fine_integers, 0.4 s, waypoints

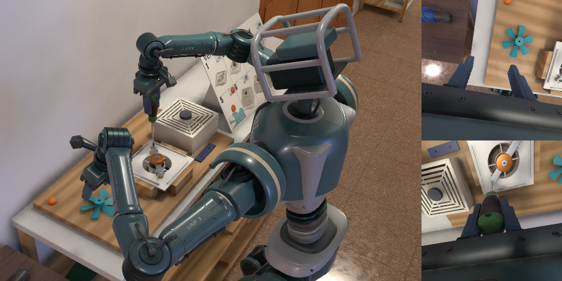R 489 36 246, 0 -3 -100, -9 100 -3, 31. L 390 375 226, 37 2 -93, 6 -100 0, 60. Base. Camera -382 1054 1220, 42 -65 -63, -81 -58 6
48859,3628,24588,1424,-31356,403,3129,39017,37465,22553,-30753,-989,-5931,5987,0,0,0

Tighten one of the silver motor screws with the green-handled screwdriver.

48819,3655,23779,3291,-31205,397,2489,39014,37452,22557,-30753,-988,-5932,5987,-14,5,1
